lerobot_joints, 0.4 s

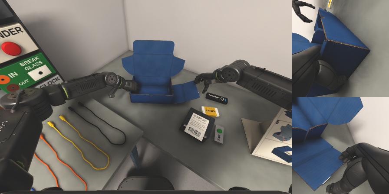R joints 76 65 -83 97 75 -49 19, 570 -300 101, -1 5 -100, 96 29 0, 61, tips 12 2 105, 18 76 106, 3 76 105, -10 77 103, -23 75 92. L joints 74 34 -93 77 102 -34 -70, 611 80 22, 43 -3 -90, 2 100 -3, 5, tips 9 -30 103, 17 -46 104, 3 -48 104, -11 -48 102, -23 -49 92. Torso joints 678. Base. Head 0 50. Camera 124 -1 544, 65 0 -76, 0 -100 0
{"right_j1.pos": 76.0, "right_j2.pos": 64.8, "right_j3.pos": -82.8, "right_j4.pos": 96.6, "right_j5.pos": 74.7, "right_j6.pos": -48.9, "right_j7.pos": 19.2, "right_grip.pos": 76, "right_thumb_x.pos": 12.1, "right_thumb_y.pos": 2.4, "right_thumb_z.pos": 104.7, "right_index_x.pos": 17.7, "right_index_y.pos": 76.4, "right_index_z.pos": 105.5, "right_middle_x.pos": 3.3, "right_middle_y.pos": 76.3, "right_middle_z.pos": 105.4, "right_ring_x.pos": -10.5, "right_ring_y.pos": 76.7, "right_ring_z.pos": 102.5, "right_little_x.pos": -22.7, "right_little_y.pos": 75.3, "right_little_z.pos": 91.5, "left_j1.pos": 73.8, "left_j2.pos": 34.3, "left_j3.pos": -92.8, "left_j4.pos": 76.9, "left_j5.pos": 102.4, "left_j6.pos": -33.6, "left_j7.pos": -69.6, "left_grip.pos": 6, "left_thumb_x.pos": 8.9, "left_thumb_y.pos": -30.0, "left_thumb_z.pos": 102.8, "left_index_x.pos": 16.7, "left_index_y.pos": -46.4, "left_index_z.pos": 104.1, "left_middle_x.pos": 3.2, "left_middle_y.pos": -48.4, "left_middle_z.pos": 103.7, "left_ring_x.pos": -11.0, "left_ring_y.pos": -48.3, "left_ring_z.pos": 102.0, "left_little_x.pos": -23.5, "left_little_y.pos": -48.7, "left_little_z.pos": 91.7, "t1.pos": 677.6, "forward.pos": 0.0, "left.pos": 0.0, "turn_left.pos": 0.0, "pan.pos": 0.0, "tilt.pos": 49.9}

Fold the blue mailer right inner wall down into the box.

{"right_j1.pos": 75.4, "right_j2.pos": 63.6, "right_j3.pos": -85.4, "right_j4.pos": 88.9, "right_j5.pos": 73.3, "right_j6.pos": -45.4, "right_j7.pos": 21.8, "right_grip.pos": 76, "right_thumb_x.pos": 11.9, "right_thumb_y.pos": 1.9, "right_thumb_z.pos": 104.7, "right_index_x.pos": 17.6, "right_index_y.pos": 76.6, "right_index_z.pos": 105.5, "right_middle_x.pos": 3.3, "right_middle_y.pos": 76.8, "right_middle_z.pos": 105.3, "right_ring_x.pos": -10.4, "right_ring_y.pos": 76.0, "right_ring_z.pos": 102.2, "right_little_x.pos": -23.3, "right_little_y.pos": 78.0, "right_little_z.pos": 90.4, "left_j1.pos": 71.6, "left_j2.pos": 33.6, "left_j3.pos": -92.2, "left_j4.pos": 75.0, "left_j5.pos": 103.3, "left_j6.pos": -32.6, "left_j7.pos": -73.0, "left_grip.pos": 0, "left_thumb_x.pos": 14.8, "left_thumb_y.pos": -48.5, "left_thumb_z.pos": 96.2, "left_index_x.pos": 16.6, "left_index_y.pos": -39.5, "left_index_z.pos": 101.5, "left_middle_x.pos": 3.3, "left_middle_y.pos": -47.3, "left_middle_z.pos": 103.3, "left_ring_x.pos": -10.7, "left_ring_y.pos": -45.7, "left_ring_z.pos": 101.1, "left_little_x.pos": -23.3, "left_little_y.pos": -47.7, "left_little_z.pos": 91.8, "t1.pos": 676.4, "forward.pos": 0.0, "left.pos": 0.1, "turn_left.pos": 0.0, "pan.pos": 0.0, "tilt.pos": 49.9}
